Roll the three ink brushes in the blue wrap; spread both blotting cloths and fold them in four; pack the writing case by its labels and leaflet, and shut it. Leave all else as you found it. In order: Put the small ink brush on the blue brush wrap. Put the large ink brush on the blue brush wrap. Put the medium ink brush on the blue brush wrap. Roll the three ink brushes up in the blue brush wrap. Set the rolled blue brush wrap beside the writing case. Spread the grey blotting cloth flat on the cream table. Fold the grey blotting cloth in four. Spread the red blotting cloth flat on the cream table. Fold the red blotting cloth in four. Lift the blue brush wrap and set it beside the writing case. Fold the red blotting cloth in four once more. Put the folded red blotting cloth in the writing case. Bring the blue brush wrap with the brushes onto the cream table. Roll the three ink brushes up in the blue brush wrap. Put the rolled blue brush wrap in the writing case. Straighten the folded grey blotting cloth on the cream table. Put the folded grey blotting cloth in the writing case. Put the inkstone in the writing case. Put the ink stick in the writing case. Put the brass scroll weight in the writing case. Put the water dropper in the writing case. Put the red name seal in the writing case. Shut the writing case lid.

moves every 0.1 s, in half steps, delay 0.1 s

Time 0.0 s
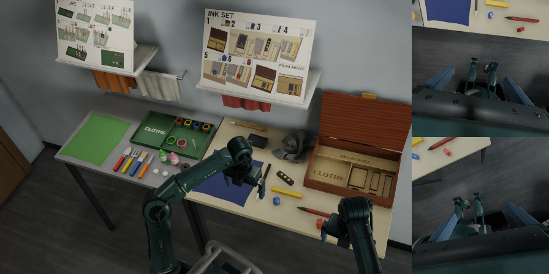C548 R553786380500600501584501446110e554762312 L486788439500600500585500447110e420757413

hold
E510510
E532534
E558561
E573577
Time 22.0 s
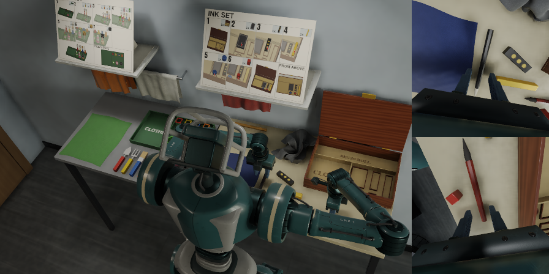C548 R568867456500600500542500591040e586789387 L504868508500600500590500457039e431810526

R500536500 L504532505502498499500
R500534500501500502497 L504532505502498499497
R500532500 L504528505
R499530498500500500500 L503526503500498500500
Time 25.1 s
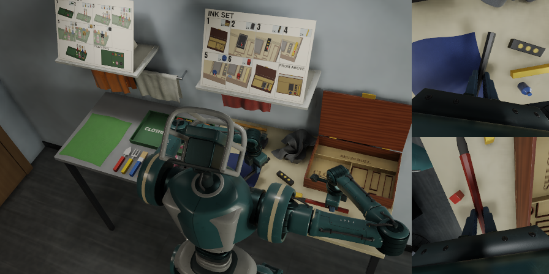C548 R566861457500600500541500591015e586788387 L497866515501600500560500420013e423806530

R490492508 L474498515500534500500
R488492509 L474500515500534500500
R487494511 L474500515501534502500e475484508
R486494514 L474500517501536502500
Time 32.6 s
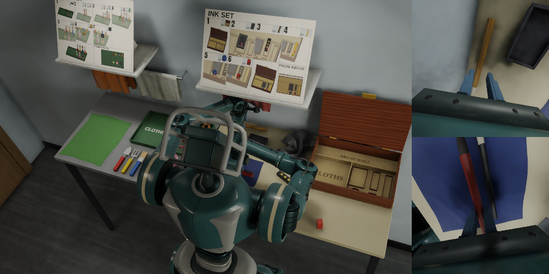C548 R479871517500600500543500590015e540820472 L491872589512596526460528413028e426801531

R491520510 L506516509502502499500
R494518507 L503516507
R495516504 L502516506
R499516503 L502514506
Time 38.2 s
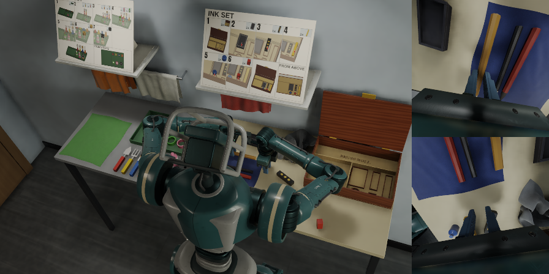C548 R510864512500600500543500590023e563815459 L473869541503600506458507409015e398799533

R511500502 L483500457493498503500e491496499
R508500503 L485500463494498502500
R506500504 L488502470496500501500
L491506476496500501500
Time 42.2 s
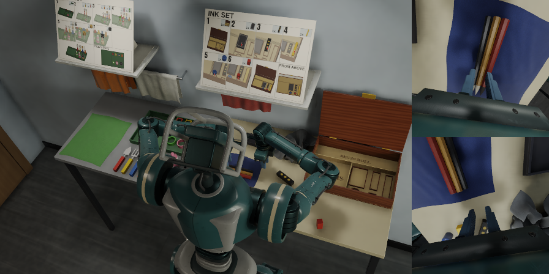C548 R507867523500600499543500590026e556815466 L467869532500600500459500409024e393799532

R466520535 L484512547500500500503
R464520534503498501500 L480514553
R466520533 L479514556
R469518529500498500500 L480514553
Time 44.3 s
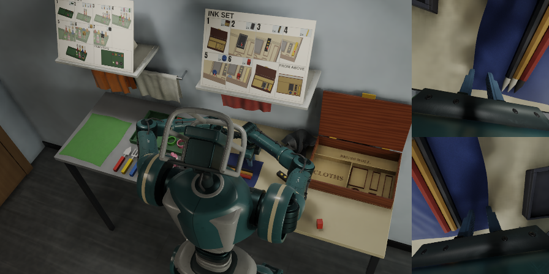C548 R494878535500600500542500591026e538818474 L460879552500600500459500409027e392801531

hold
R502504499500500500496 L500504500500500500495
hold
hold
R502504499498500501497
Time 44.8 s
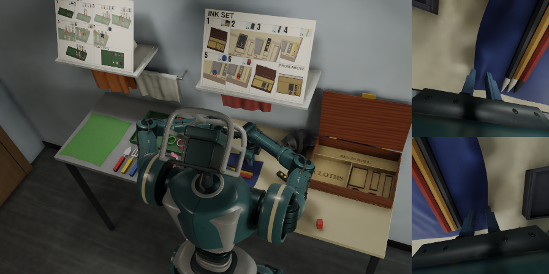C548 R494878535500600500541499591023e538818474 L460879552500600500459500409022e392801531

hold
hold
hold
R502504499500500500497 L498504501498500501496
hold
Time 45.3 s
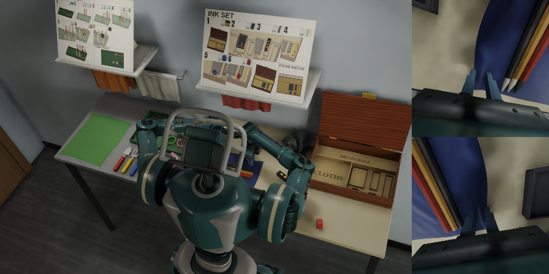C548 R494878535500600500541500591017e538818474 L460879552500600500459500409022e392801531

hold
L499504498500500500500
hold
hold
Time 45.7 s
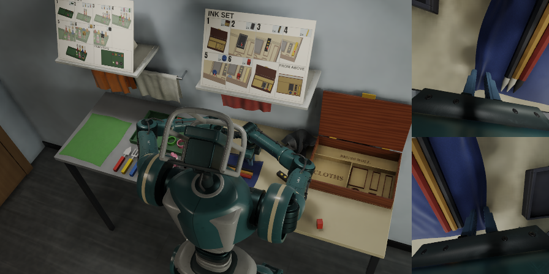C548 R494878535500600500541500591017e539818474 L460879552500600500459500409018e392801531

hold
R500504500499500498496 L499504498500500500495
hold
hold
L498504501498500501500
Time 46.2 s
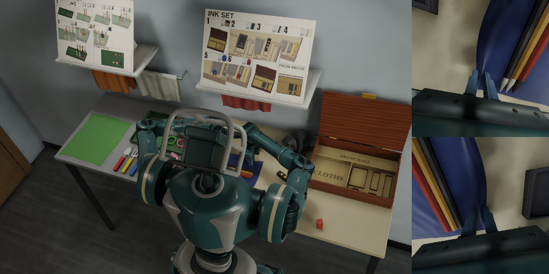C548 R494878535501600500541499591017e538818474 L460879552500600500459500409014e392801531

hold
hold
hold
hold
R502504499498500501496 L498504501500500500496
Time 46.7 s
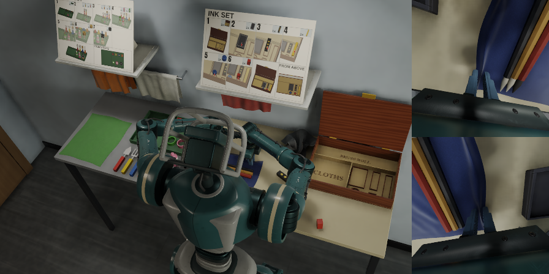C548 R494878535501600500541499591013e538818474 L460879552500600500459500409013e392801531

hold
hold
R502504499500500500500
R502504499500500500495 L500504500498500501495
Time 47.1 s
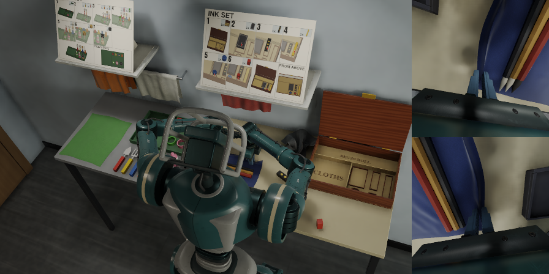C548 R494878535500600500541500591009e538818474 L460879552500600500458500409009e392801531

hold
hold
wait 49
R499496498502500499500 L499496496502500499500
R498488494 L497486493504500499500
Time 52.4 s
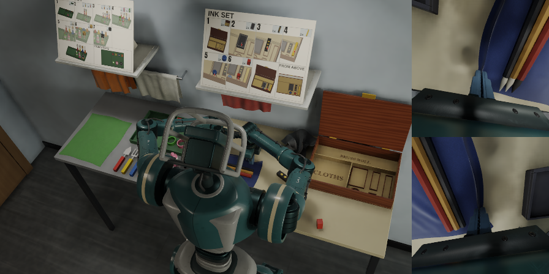C548 R494878535500600501541499591002e539818474 L460878552500600500458500409002e391801531

R498478494504500499500 L496478491506498498500
R498472494506500498500 L496472489506500498500
R497474493507500497500e515486500 L495474487506500498500
R496478491507500495500 L495478487507500497500
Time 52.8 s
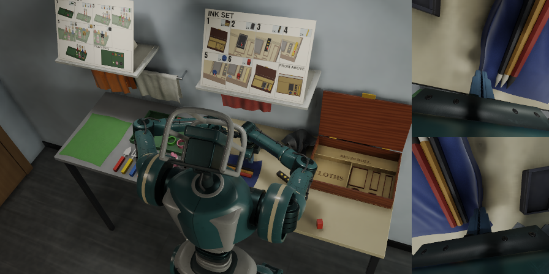C548 R493873534502600504541495591002e541816474 L459873550502600504459504409002e388798531

R496482489509500494500 L492482486509500496500
R492484486510500494500 L491486482511500496500
R492486480515500494500 L490486480514500492500
R489488478517500493500 L491488478516500492500
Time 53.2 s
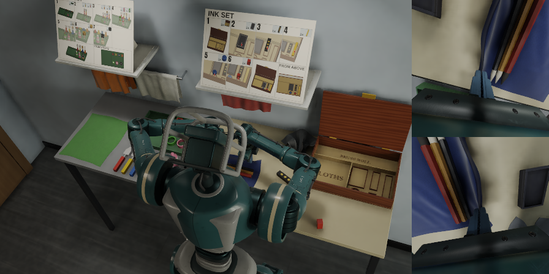C548 R492870531506599513541486590002e544815473 L458870546506599512459514410002e382797529

R489492477517500493500 L489492477516500492500
R489496477518500491500 L489496477519500493500
R491500478518500491500 L489500478519500493500
R491502478518500491500 L492502480519500493500
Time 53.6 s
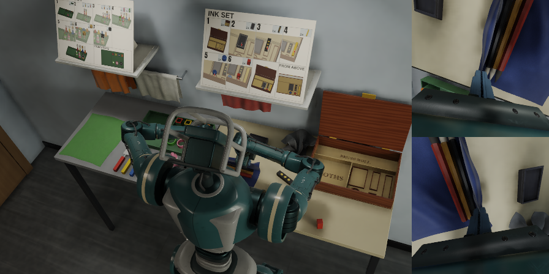C548 R490868526511596526539472588002e547817471 L456869541511596525460528412002e376797527

R492506480518500491500 L490506480519500493500
R490508480520500490500 L490508480520500490500
R490508480519500493500 L490508480520500490500
R491506482519500493500 L493508481518500491500
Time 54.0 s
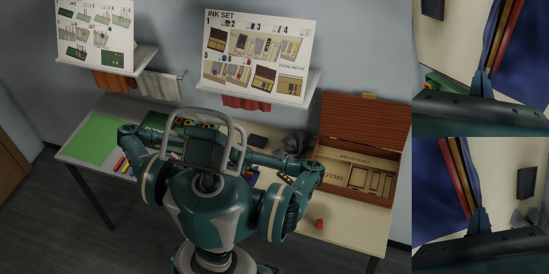C548 R488870522517591538537458583002e547819469 L454870537518591538463542417002e372800524

R493506483518502491500 L493506483519500493500
R493506483518500491500 L492506484519500493500
R492508484516500492500 L492506484517500493500
R494506485516500492500 L494506485516500492500
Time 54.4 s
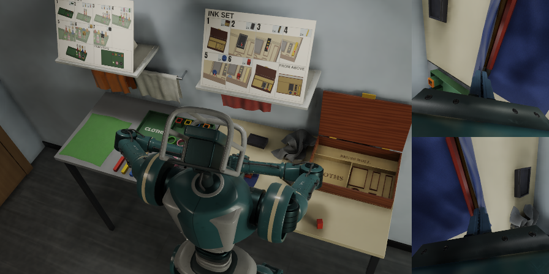C548 R486871518523584550535445576002e546821468 L452871534522584549465554424002e369803521

R495504487513500495500 L496506489514500492500e495510493
R496504491511500496500 L494504491511500496500
hold
L499500498
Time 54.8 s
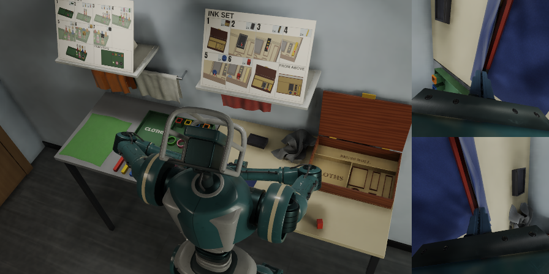C548 R485872516525579556533438572002e545823468 L451872532525579556467561428002e368805520

hold
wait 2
R498500494 L498502494
R496502489502500499500 L496504489502500499500
R492504484 L492504484
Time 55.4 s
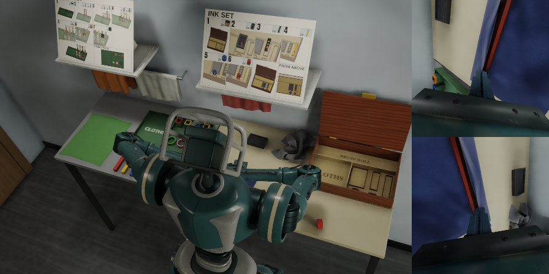C548 R485872516525579556533438572002e545823468 L451872531525579556467561428002e368805520

R491506482502500499500 L491504482502500499500
R490504480502500499500 L490506480502500499500
R489504478502500499500 L489506478502500499500
R490506480502500499500 L492504480502500499500
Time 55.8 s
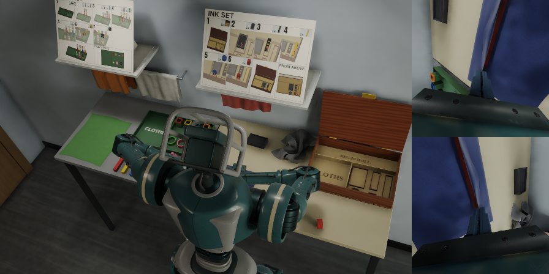C548 R483873512526578557532437571002e543825467 L449873527526578557468563429002e367807518

R493506481e492502501 L493504481502500499500
R494504485502500499500 L494504485
R496502489502500499500 L494504490502500499500
hold
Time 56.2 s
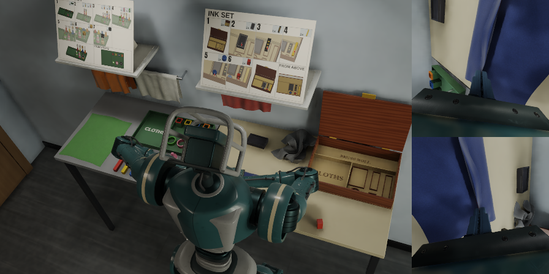C548 R482874508526577558532436570002e542825467 L448874524526577558468564430002e366808517

L499500498
hold
hold
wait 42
R499502496 L499502496498500501500
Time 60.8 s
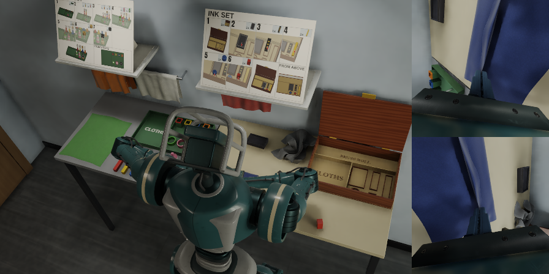C548 R482874508526577558532436570002e542825467 L447874523527577558468564430002e366808517

R497504493498500501500 L497504493496500501500
R495504487494500502500 L495504487494500502500
R492504486494500502500 L492506486494500502500
R492506486494500502500 L493506488494500502500
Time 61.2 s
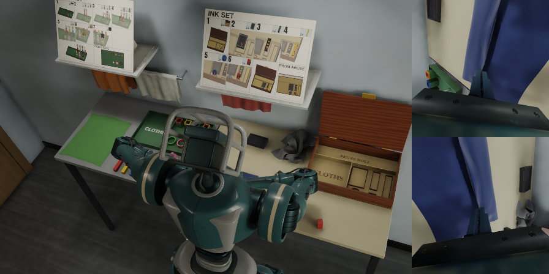C548 R481874506525579556532438572002e542826467 L447875521526579556467561428002e366808517

R495506487494500502500 L493506488494500502500
R496504491494500502500 L496504489
R497502493 L496504491496498501500
hold
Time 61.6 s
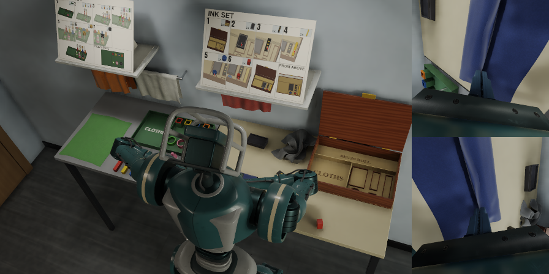C548 R480875504524581554533441574002e541827466 L445876519524581553467559426002e366808517

hold
hold
R500500500500500500514 L500500500500502500514
hold
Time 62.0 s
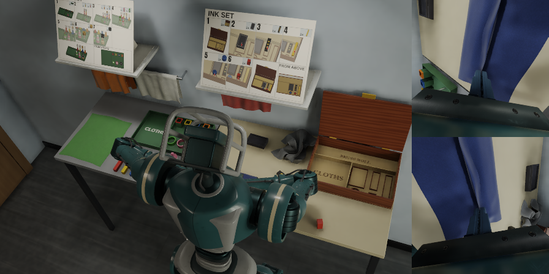C548 R480875503524581554533441574007e541827466 L445876519524581553467558426003e366808517

hold
hold
hold
hold
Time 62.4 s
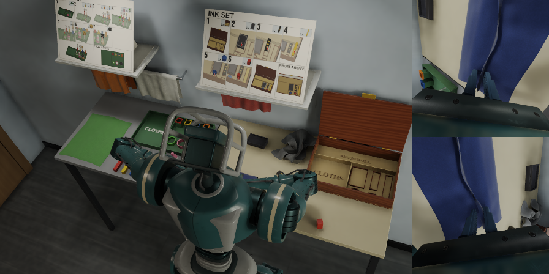C548 R480875503524581554533441574016e541827466 L445876519525581553466558426016e365808517

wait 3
R497500493493500503500 L497500493494498502500
R492500484485500506500 L492498486488500507500
R489500478482500509500 L491498478482500509500
R489500477480500510503 L489500477478500511503
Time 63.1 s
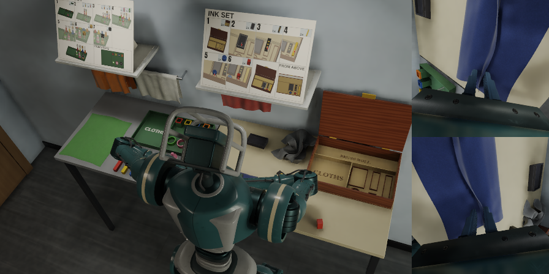C548 R478875501522585548535447577016e541828466 L444875517522585548465553423016e365807517

R491500476478500511500 L491500476476500509500
R491498478476500509500 L491498478478500509504
R493492481478500509500 L492492480478500509500
R492484486478500511506 L493484483478500511505
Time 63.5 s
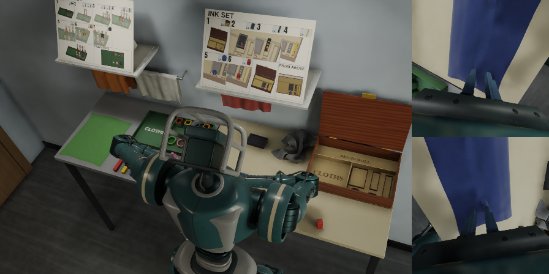C548 R476875497516593534538463585019e542829465 L442875512516593534462537415020e365804518

R494480490480500510500 L497480488480500510500e508478514
R497480493482500509507 L501480491482500509507e510478515
R500484500483500507500 L504484499482500509500
R504488509483500507510 L509488507483500507510
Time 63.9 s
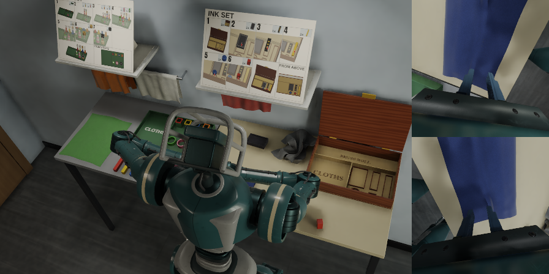C548 R476871495509598519540479589032e543828465 L442871510508598519460521411033e367800521

R508490520485500506500 L515492518485500506500
R512490530486500508512 L521492526485500506512
R513492534486500508500 L522492530486500508500
R515494537488500507511 L524492534488500507510
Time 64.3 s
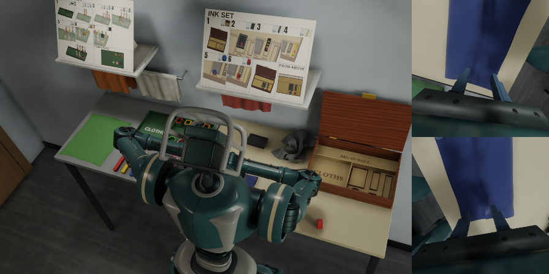C548 R477869499504599510541489591053e544826466 L445869514505599509459510409053e371798524

R515494537489500504500 L525494531489500504500
R513496534491500504505 L524494529491500504505
R510496526493500503500 L518496523493500503500
R507498519494500502500 L514496518494500502500
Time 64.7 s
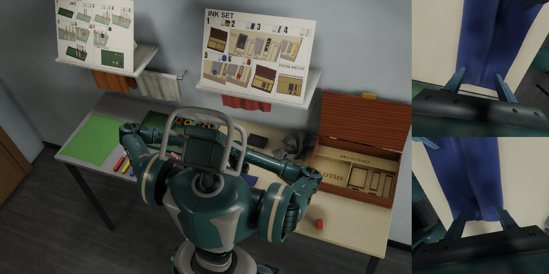C548 R480868506501600501541498591066e544824467 L450868520501600501459502409066e377798527

R504498511 L506498510
hold
hold
R503502507494500502503 L503504507494500502503
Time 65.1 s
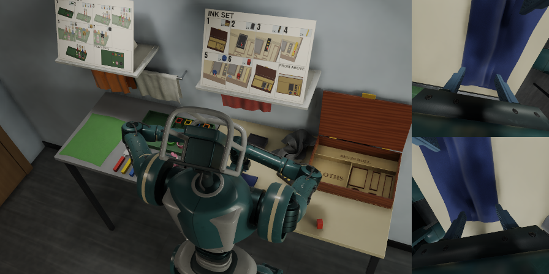C548 R481868508500600500541500591066e544824468 L451868522500600499459499409066e378798527

R506506515488500507508 L508508514487500505508
R508508520482500509500 L512510521482502509500
R511510522480500510500 L512510521480500510500
R509510518482500509500 L512510519481500507500
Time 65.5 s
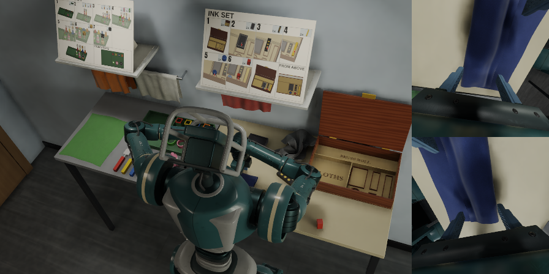C548 R482869511496599490541511591074e542823469 L453869525495599490459489410074e383799529

R505512513484500508500 L508512514483500507500
R503516507489500504500 L503516507489500504500
R501522504493500503503 L501520502493500503503
R500522500496500501500 L499522498494500502500
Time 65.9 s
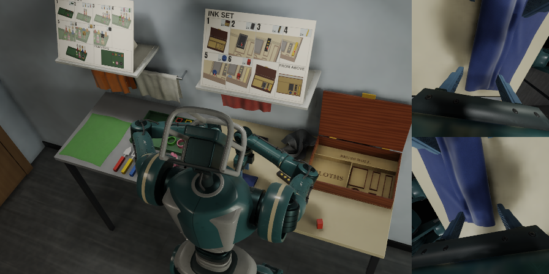C548 R483872514491598480540522589074e540823470 L454872527491597479460478411075e387801530

R499518498496500501500 L500520500496500501495
R499512496 L499512498
R498506494500500500491 L498506494500500500491
R496502491 L496502491
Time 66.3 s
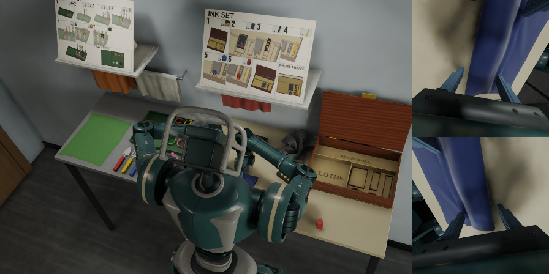C548 R483875513490597477540525588075e539824469 L454876527490597477460475412068e388802530

R496500489500500500490 L494500490500500500495e496492501
R494502491 L494500490
R497502493502500499500 L495502493502500499500
R498504494507500497500 L499504496507500497500
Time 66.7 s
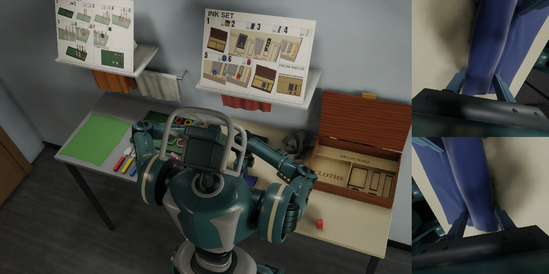C548 R482876511490597478540524588060e540825469 L453876525490597478460476412060e386801530

R499504498513500495500 L499506498513500495500
R500506500518500491500 L499508498520500492500
R500508500523500489497e515498494 L500508500524500491500
R500508500523500489497 L500506500523500489500
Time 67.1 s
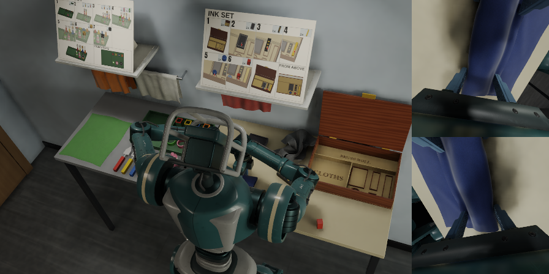C548 R482877511495599488541513590060e542826467 L453877524495599488459487410060e383801528

R500506500520500492500 L500504500520500490500
R500504500511500496500 L500504500510500494497
L502502499504500499508
hold
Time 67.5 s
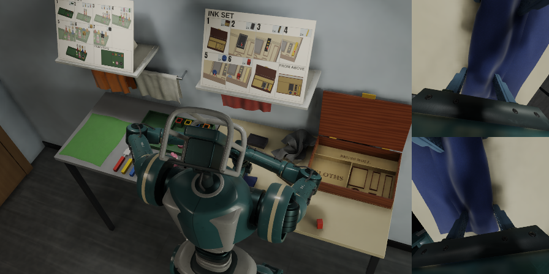C548 R482878511500600500541500591057e543826466 L453878524500600500459500409057e381802527

hold
hold
hold
R500500500500500500496 L500500500500500500496
hold
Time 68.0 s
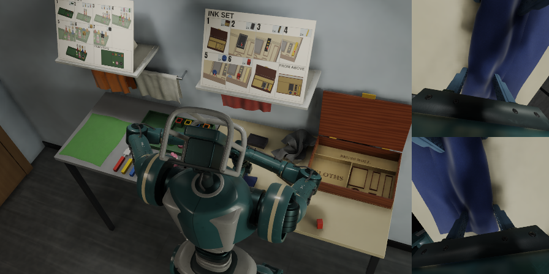C548 R482878511500600500541500591053e543826467 L453878524500600500459500409056e381802528

R500500500500500500496 L500500500500500500496
L500500500500500500496
R500500500500500500496 L500500500500500500496
L500500500500500500496
